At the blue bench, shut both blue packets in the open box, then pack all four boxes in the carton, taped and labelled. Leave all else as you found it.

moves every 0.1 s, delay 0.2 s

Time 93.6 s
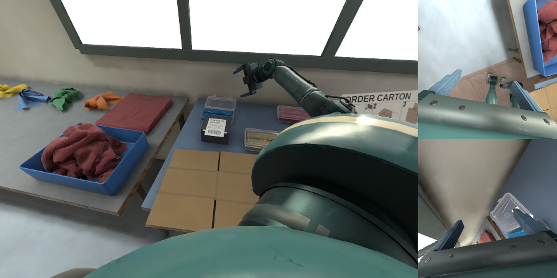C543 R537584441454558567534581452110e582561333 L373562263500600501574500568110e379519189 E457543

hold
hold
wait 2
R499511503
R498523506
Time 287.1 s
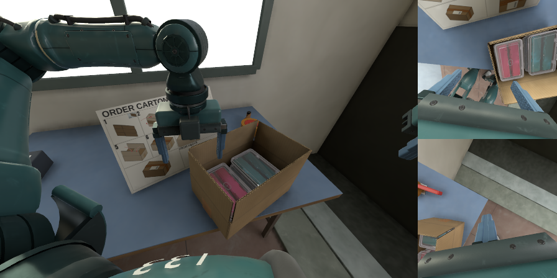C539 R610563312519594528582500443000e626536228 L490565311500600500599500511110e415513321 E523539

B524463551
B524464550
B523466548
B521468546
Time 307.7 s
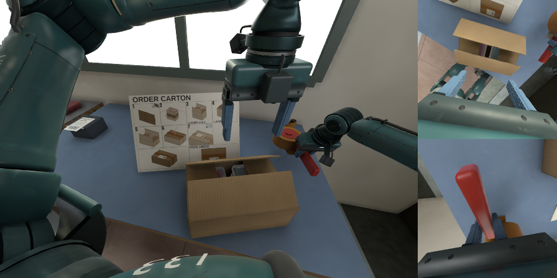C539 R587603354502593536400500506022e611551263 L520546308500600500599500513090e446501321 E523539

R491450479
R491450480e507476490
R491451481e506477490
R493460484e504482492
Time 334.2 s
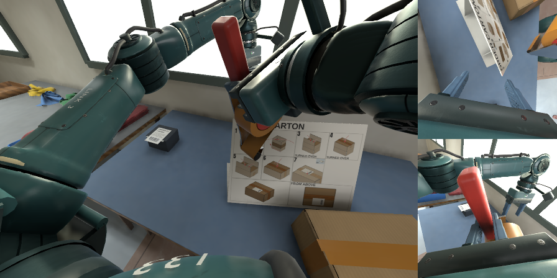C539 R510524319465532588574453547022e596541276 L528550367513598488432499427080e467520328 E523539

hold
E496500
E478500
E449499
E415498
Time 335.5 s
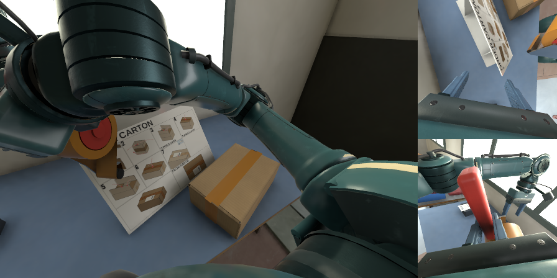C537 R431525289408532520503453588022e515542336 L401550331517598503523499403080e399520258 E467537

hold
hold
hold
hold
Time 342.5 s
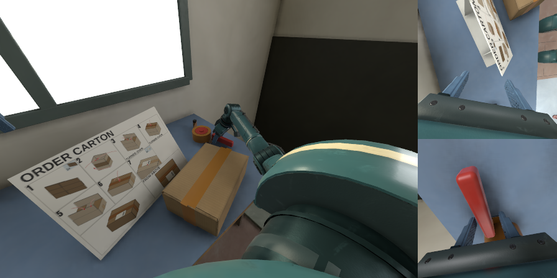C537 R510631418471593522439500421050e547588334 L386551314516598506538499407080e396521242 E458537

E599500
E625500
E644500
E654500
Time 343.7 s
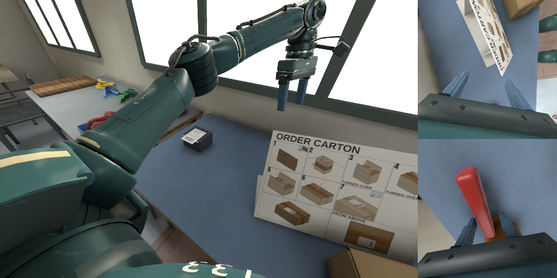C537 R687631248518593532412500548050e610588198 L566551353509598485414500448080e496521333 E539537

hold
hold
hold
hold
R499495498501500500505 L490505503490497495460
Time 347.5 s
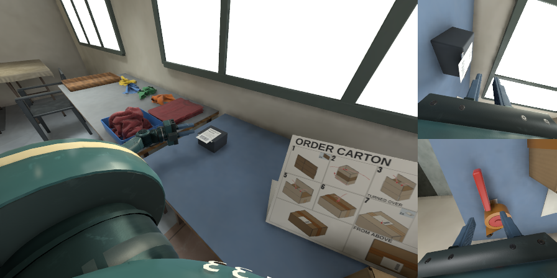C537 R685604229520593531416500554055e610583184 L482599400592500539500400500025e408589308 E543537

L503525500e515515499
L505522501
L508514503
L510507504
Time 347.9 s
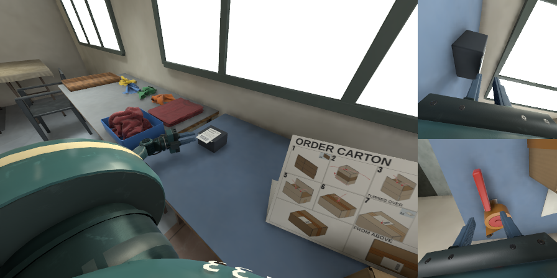C537 R685604229520593531416500554055e610583184 L483611400592500538500400500025e416597306 E543537

L511503505
L512501505
L512500505
L511500505
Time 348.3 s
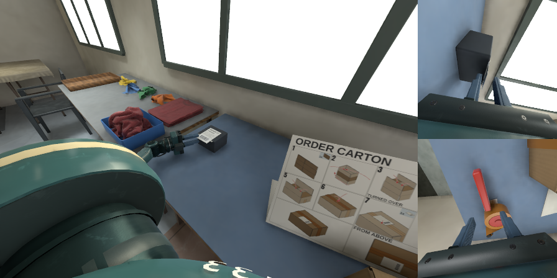C537 R685604229520593531416500554055e610583184 L487614402592500538500400500025e420599308 E543537

L507500503
hold
hold
hold
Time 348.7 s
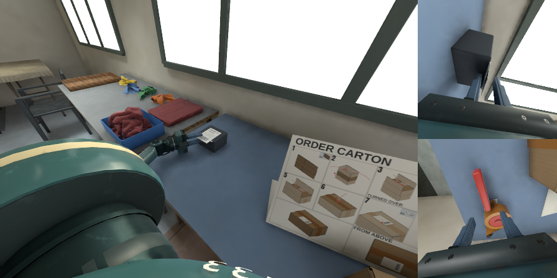C537 R685604229520593531416500554055e610583184 L491613403592500538500400500025e423600310 E543537

L500500500500500500475
hold
hold
hold
hold
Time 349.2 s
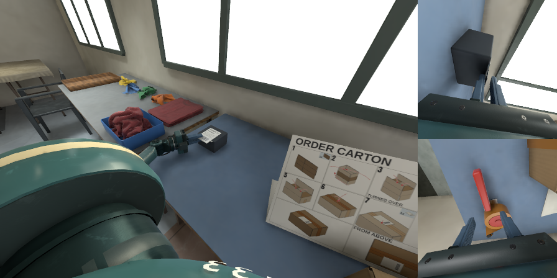C537 R685604229520593531416500554055e610583184 L491613403592500538500400500009e423600310 E543537

hold
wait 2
E494500
E476501
E448501
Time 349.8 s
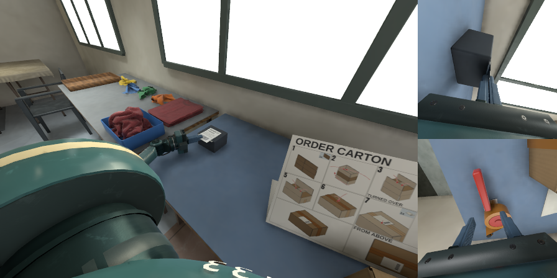C537 R685604229520593531416500554055e610583184 L491613403592500538500400500000e423600310 E543537

E416502
E388502
E365502
E349502
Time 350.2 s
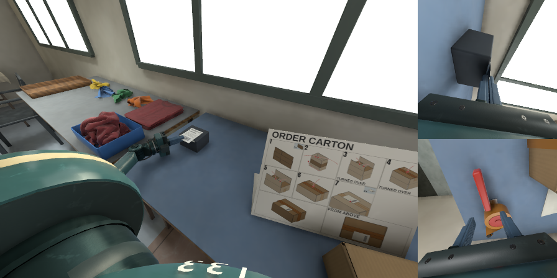C537 R681604263514593534407500538055e617583205 L459613399584500555500400500000e409600295 E532537

E342502
E345503
E356503
E375502
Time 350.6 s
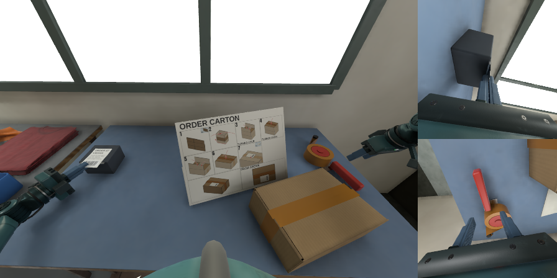C538 R627604364491593536403500476055e608583279 L367613344536500593500400500000e387600230 E496538

E402501
E434501
hold
hold
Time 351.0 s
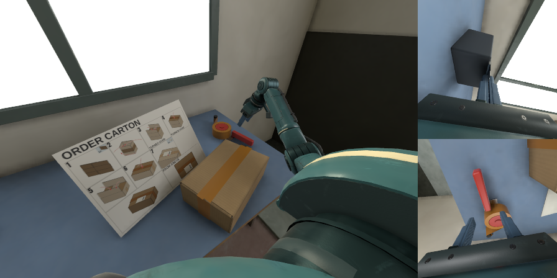C538 R541604410474593527428500431055e568582328 L327613262484500599500400500000e402599174 E466538

hold
hold
hold
hold
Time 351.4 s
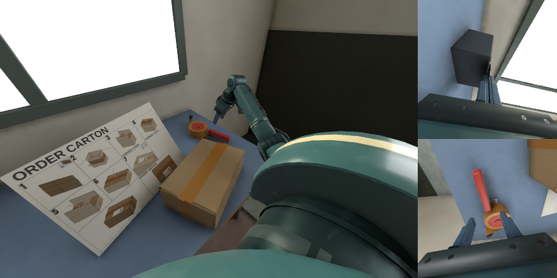C538 R510604415470593522441500419055e550582338 L324613232467500594500400500000e413599158 E456539

hold
R496493497503491500477 L501495499
R492486494506481500500 L502490498
R491482491508474500500 L503488497
R490480490509470500500e508492503 L503486497
R489479489509468500500 L505478495
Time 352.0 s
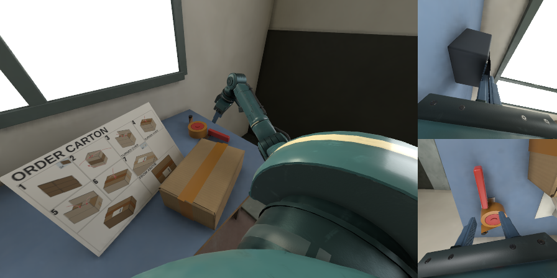C538 R508601413467592521453504412045e551582338 L324611231467500594500400500000e413599157 E456539

R489479488509467501500 L508470492
R490480488509467501500 L509468491e505485477
R491481488509467501500 L513469493499502500500
R492483487509468502500 L530476506497512496500
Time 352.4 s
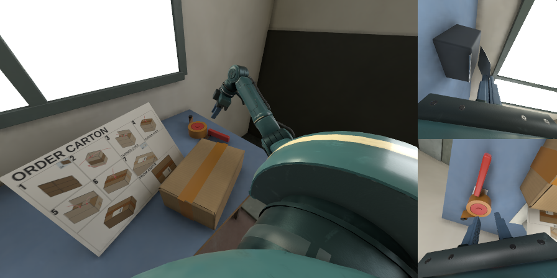C538 R503592409457589516498517401032e553579339 L327602229467500594500400500000e415596150 E456539

R492483487509468503500e508486504 L548482520494522492500
R493484487509468503500e512481505 L556486527494524492500
R495484487509468503500e509481505 L557488529496521493500
R495485486509468503500e508481505 L555488529498518495500
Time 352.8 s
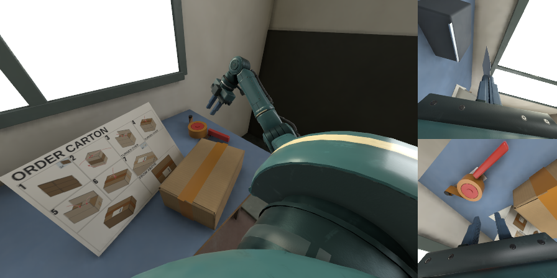C538 R500584404450586507539530413032e555574341 L337591230478505598496400504000e415586141 E456539

R496485486509468503500e507480505 L554488530499517496500
R498485486508467504500e503481505 L552489531500515497500
R498485485508466504500e502479505 L551488532501513498500
R498486485509467504500e502480504 L550489532502512499500
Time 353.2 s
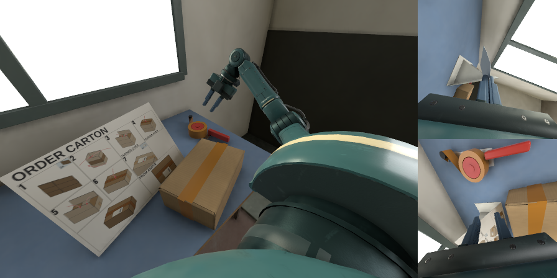C538 R497577397446584492576544452032e559566343 L364585244513511599489401513000e412580139 E456539

R499486484509467505500e502481503 L550489533502511500500
R500487485509467505500e500482503 L548490534502510501500
R501488485508468505500e499482503 L547490535502509502500
R501489485508469506500e499486502 L546490536502508502500
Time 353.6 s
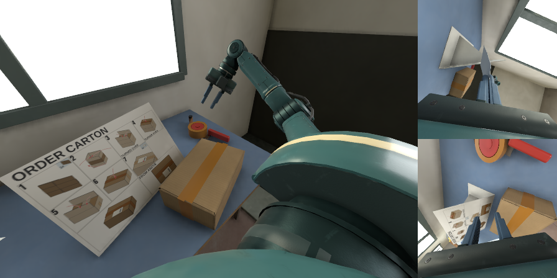C538 R496570390449583476585552501032e560557345 L387580259531509595489401513000e408578142 E456539

R501489486508469506500e498485502 L546491537502507502500
R501490486509470505500e499484502 L546492538502507503500
R502491486509470505500e500483502 L545492539502507504500
R503492486508470506500e501486501 L544493539501506504500
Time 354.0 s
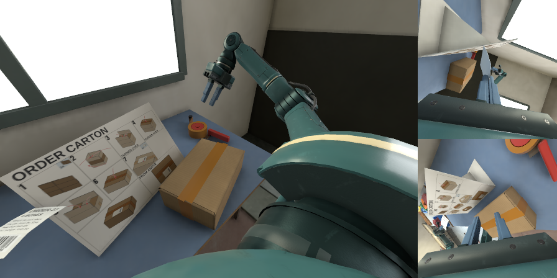C538 R496566384456583465572556542032e559550346 L405577272541508591493401512000e399580151 E456539

R502493486508470506500e501488501 L544494540500506504500
R502494486509469506500 L543496541500507504500
R502496486509469507500 L542497541499507504500
R501498485510468507500 L543499542497506505500
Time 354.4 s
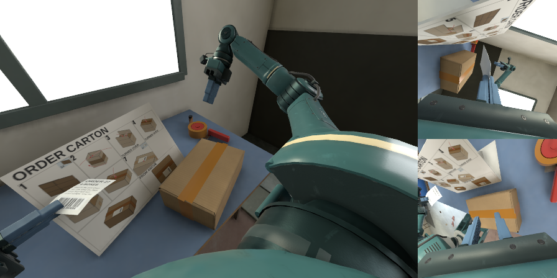C538 R497562377468585458535551579032e559544347 L428574291551509585500401511000e391584171 E456539

R501500485510467507500e505487497 L542500542495506505500
R500504485511465508500e507492497 L542501542494507504500
R499508486512465508500 L542503543494508503500
R497514486512465508500 L542504543493508503500
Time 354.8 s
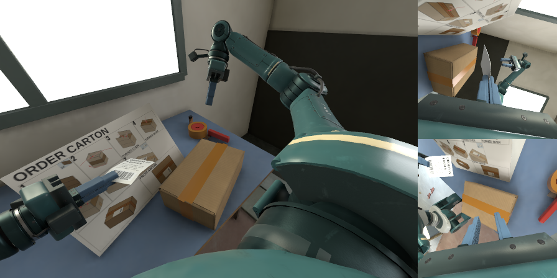C538 R498560371480589459487539591032e561539346 L447573309559516579508401514000e389586198 E456539

R495519486513465508500 L542506542491508503500
R493525486513466508500 L542507542489508502500
R492529488512469507500 L541508541489509501500
R492528491510475506500 L533507533491507500500
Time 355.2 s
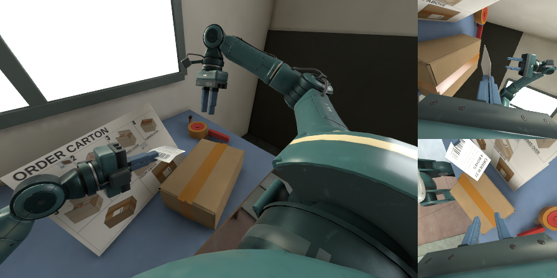C538 R497566365489594469437518575032e563541345 L465575327567527569514404524000e396584226 E456539

R492524494508481505500 L523505523493505500500
R495513496505490503500 L512502512
R499504499
R500500500 L500500501500500500500
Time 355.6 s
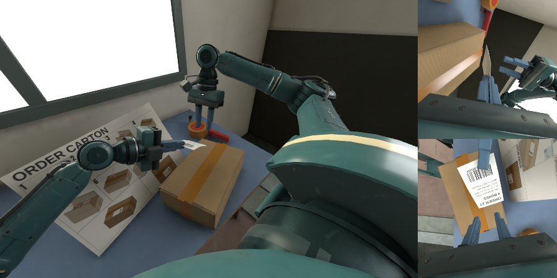C538 R493578360491598480411501546032e566544344 L480578341574536556517408536000e408580245 E456539

hold
hold
R499507497 L500513501
R497514495 L500525501
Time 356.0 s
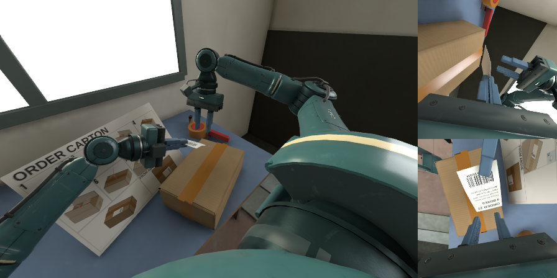C538 R493579360490598482410499544032e566545344 L481578342575537555518409537000e409579246 E456539

R496517495 L499530501500501500500
R496517495e500502500 L499528500
R496517494500501500500 L499523498
R496516494 L498519496
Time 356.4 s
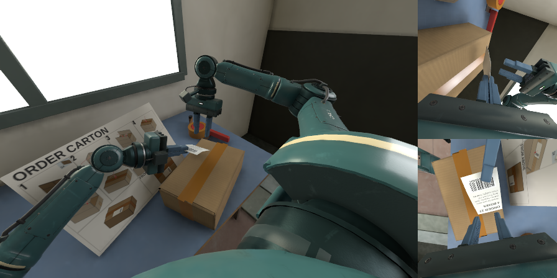C538 R492584358490598481410500544032e567546344 L481587343575537555518409536000e411584244 E456539

R496516495 L497517495
R496517495 L498515495
R497517496 L499509497
R499518499
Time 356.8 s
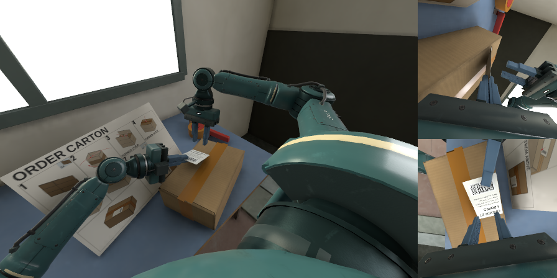C538 R490591356490598482411500545032e567547344 L480596341575536555518409536000e412588241 E456539

R500518500
R500518500
R500517500
R500516500
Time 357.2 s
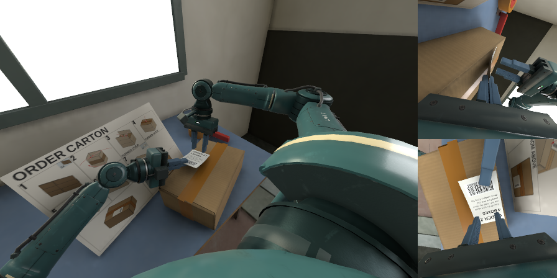C538 R489599355490598481411500545032e567549344 L480598341575537555518409536000e412590240 E456539

R500510500
hold
hold
L499499499500500500513
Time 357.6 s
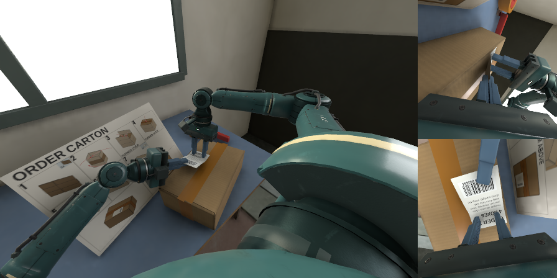C538 R489605355490598481411499545032e567551343 L480598341575537555518409536000e413590241 E456539

L499498499
L499497500
L498497499e495496500
L491495493
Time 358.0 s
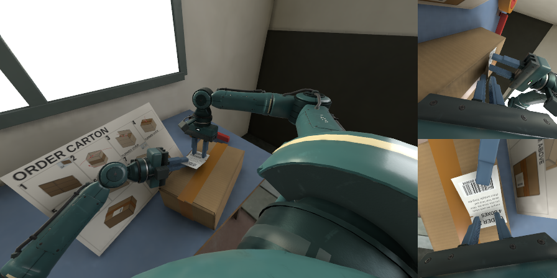C538 R489605355490598481411499545032e567551343 L480598341575537555518409536013e412590240 E456539

L483492487
L480492479500500502500
L482495472500499504500
L485499464501498506500
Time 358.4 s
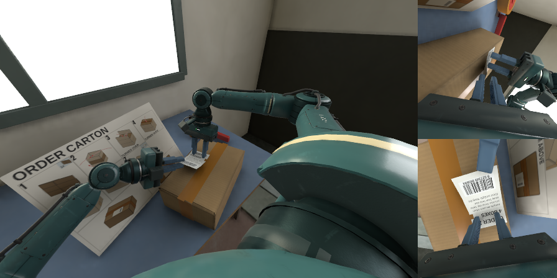C538 R489605355490598481411499545032e567551344 L476595338575537555518409536013e408588238 E456539

L488502458502497507500
L489504455502497508500
L490507457502497509500
L493518466501497507500
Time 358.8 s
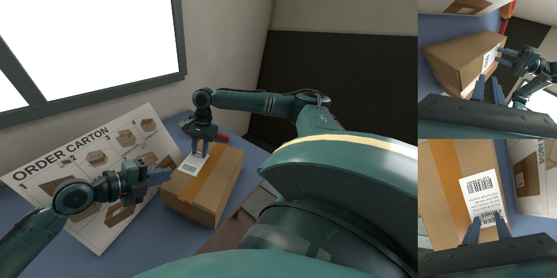C538 R489605355490598481411499545032e567551344 L468594322569542559525410535013e397588224 E456539

L497529479501498505500
L501535495e505510490
Re500497500 L505533508500500501500e508509502
L507521513
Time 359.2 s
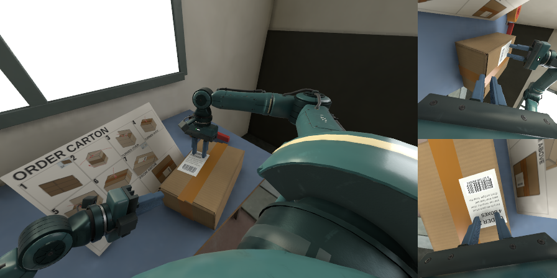C538 R489605355490598482411499545032e567551344 L465602308562548563533412534013e393589209 E456539

R500503499 L506509513
R497502493 L504503508
R493502485
R490503480
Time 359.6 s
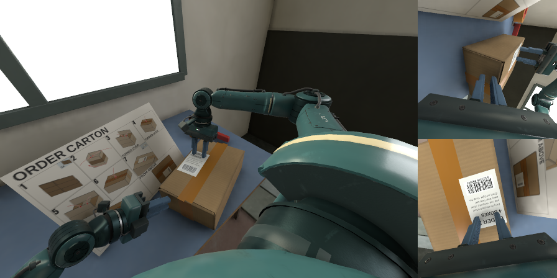C538 R489605355490598482411499545032e567550344 L467612312561548563534412534013e397593212 E456539

R490503479
R490502479
R489503478
R490503479499500500500
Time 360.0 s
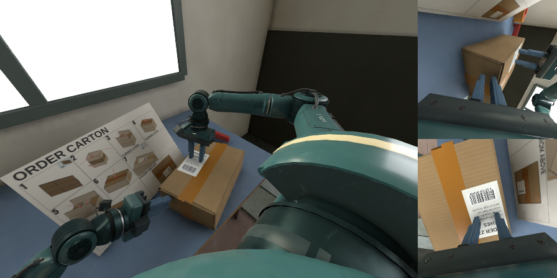C538 R486605349491598483411499545032e565551344 L468612312561548563534412534013e397593212 E456539

R490503479
R490503478
R490503479
R493502486
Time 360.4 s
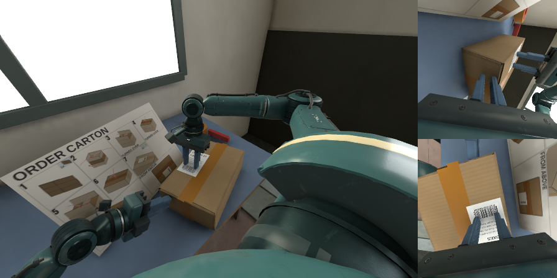C538 R481605341490598482411500546032e562552345 L467612312561548563534412534013e397593212 E456539

hold
hold
hold
R501487501499500500538 L498497495
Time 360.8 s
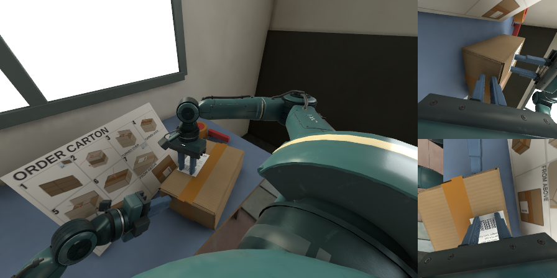C538 R479605335490598482411499545032e560553346 L468612312561548563534412534013e397593212 E456539

R502472503e501488501 L494494489500500500537
R503463506 L493489485
R506465509500500500540 L493485486
R514474518500500500540 L494480489
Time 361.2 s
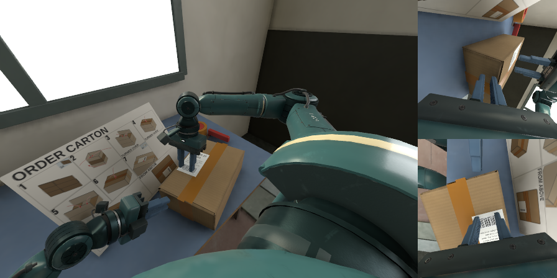C538 R479601335490598481411500545032e560550346 L467611310561548563534412534013e395592210 E456539

R524483528500500500536 L495476490500500500538
R529490534 L496474490
R531496536 L496474490
R532498536 L496476490
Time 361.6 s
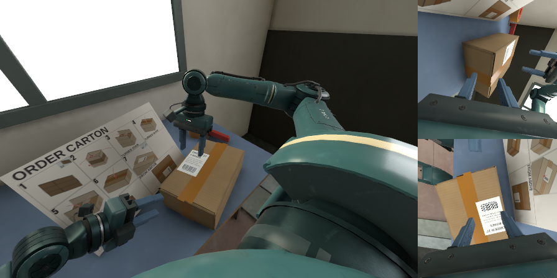C538 R484588342490598482411500545058e565546344 L464603305561548563534412534045e392588206 E456539

R531498536 L497476490
R531498536 L497478488
R532498537 L497480487
R532497537 L498481486e492487492
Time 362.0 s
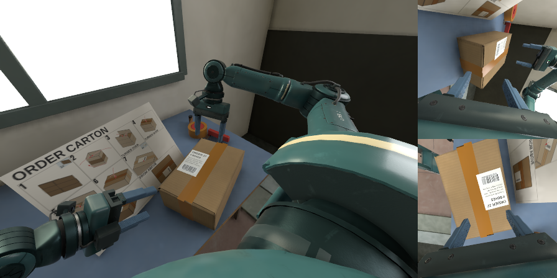C538 R499586359490598481411500545080e573545341 L462590299561548563534412534070e388584204 E456539

R532497537 L498481485
R531497536 L497482485
R529498533 L498483486
R518499521 L499489492
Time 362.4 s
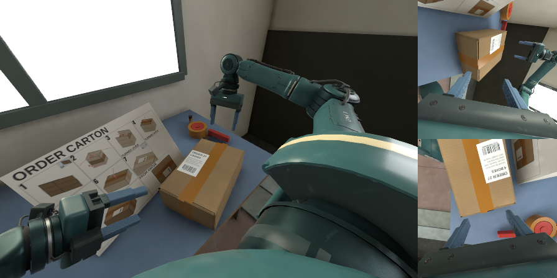C538 R514585376490598481411500545080e577545339 L461582293561548563534412534070e385579201 E456539

R505500507
R499500501 L500500500
hold
hold
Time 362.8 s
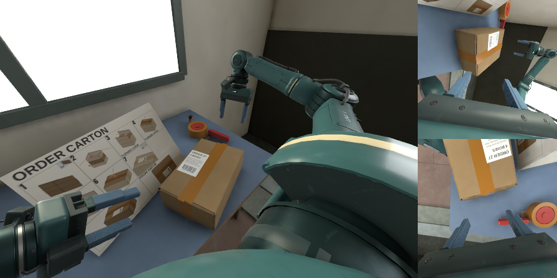C538 R522584385490598481411500545080e576545339 L460577289561548563534412534070e383576198 E456539

hold
hold
hold
hold
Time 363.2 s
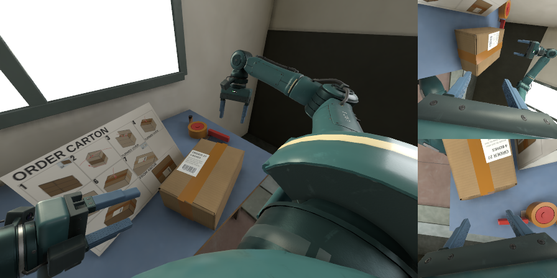C538 R522584385490598481411500545080e576545339 L460577289561548563534412534070e383576198 E456539

hold
hold
hold
hold
